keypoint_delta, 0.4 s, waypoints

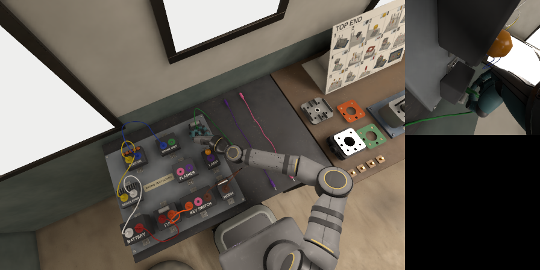R -77 836 358, -25 33 91, -97 -5 -24, 0, tips 11 31 90, 15 49 92, 6 38 53. Base. Camera 901, -6 93 36, 100 6 0

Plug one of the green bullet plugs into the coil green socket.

R498496498504500501496500499t501496500i499502500m500500501 B500500500
